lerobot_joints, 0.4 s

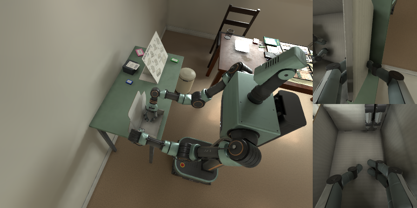R joints 25 -10 69 27 -91 4, 552 -16 826, 1 59 -81, 100 1 2, 10, tips 0 -14 146, 12 14 146, -12 13 147. L joints 30 -3 68 19 -97 -86, 576 128 825, 0 -36 -93, 0 93 -36, 9, tips 0 11 143, 12 -15 145, -12 -15 145. Torso joints 741. Base. Camera 409 497 1906, 10 -53 -84, -96 -26 5
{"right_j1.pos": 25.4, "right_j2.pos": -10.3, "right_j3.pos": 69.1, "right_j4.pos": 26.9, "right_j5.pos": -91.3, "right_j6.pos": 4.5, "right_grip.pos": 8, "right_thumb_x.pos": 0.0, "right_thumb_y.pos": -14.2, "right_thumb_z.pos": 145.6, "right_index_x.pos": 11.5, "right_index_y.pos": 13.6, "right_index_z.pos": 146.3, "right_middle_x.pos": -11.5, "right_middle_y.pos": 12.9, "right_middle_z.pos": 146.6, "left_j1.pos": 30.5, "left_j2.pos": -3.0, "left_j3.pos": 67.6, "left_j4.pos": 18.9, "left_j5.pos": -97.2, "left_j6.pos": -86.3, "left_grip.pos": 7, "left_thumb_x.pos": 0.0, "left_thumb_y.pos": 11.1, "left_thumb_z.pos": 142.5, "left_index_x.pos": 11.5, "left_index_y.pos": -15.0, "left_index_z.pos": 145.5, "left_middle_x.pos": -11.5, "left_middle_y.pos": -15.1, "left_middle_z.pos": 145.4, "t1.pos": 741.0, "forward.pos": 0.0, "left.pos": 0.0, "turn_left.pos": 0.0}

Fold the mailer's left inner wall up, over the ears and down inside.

{"right_j1.pos": 25.4, "right_j2.pos": -10.1, "right_j3.pos": 67.8, "right_j4.pos": 26.8, "right_j5.pos": -91.2, "right_j6.pos": 4.5, "right_grip.pos": 9, "right_thumb_x.pos": 0.0, "right_thumb_y.pos": -14.0, "right_thumb_z.pos": 145.6, "right_index_x.pos": 11.5, "right_index_y.pos": 13.1, "right_index_z.pos": 146.0, "right_middle_x.pos": -11.5, "right_middle_y.pos": 14.7, "right_middle_z.pos": 148.4, "left_j1.pos": 30.4, "left_j2.pos": -0.8, "left_j3.pos": 66.8, "left_j4.pos": 25.3, "left_j5.pos": -96.2, "left_j6.pos": -87.0, "left_grip.pos": 0, "left_thumb_x.pos": 0.0, "left_thumb_y.pos": -7.9, "left_thumb_z.pos": 133.6, "left_index_x.pos": 11.5, "left_index_y.pos": -1.0, "left_index_z.pos": 139.5, "left_middle_x.pos": -11.5, "left_middle_y.pos": -0.2, "left_middle_z.pos": 139.4, "t1.pos": 740.6, "forward.pos": 0.1, "left.pos": 0.0, "turn_left.pos": 0.0}
